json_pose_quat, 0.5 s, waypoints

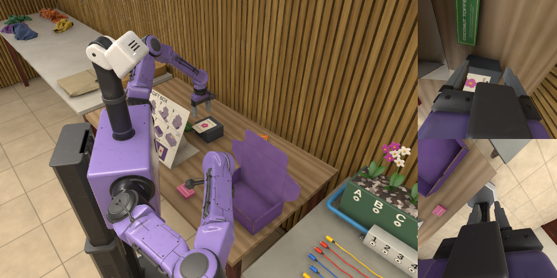R 317 -160 234, 0 0 -100, 0 -100 0, 32. L 354 612 107, 0 0 -100, 87 50 0, 80. Base. Camera 217 -773 1043, 9 77 -63, 99 -15 -3
{"right": {"position": [0.317, -0.160, 0.234], "rotation": [0.001, 1.000, -0.001, 0.000], "gripper": 0.032}, "left": {"position": [0.354, 0.612, 0.107], "rotation": [0.002, 0.501, 0.865, -0.001], "gripper": 0.080}, "base": [0.000, 0.000, 0.000]}

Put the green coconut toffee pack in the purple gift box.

{"right": {"rotation": [-0.001, 1.000, 0.003, 0.006]}, "left": {"position": [0.271, 0.624, 0.101], "rotation": [0.001, 0.502, 0.865, -0.001]}, "base": [0.000, 0.000, -0.001]}
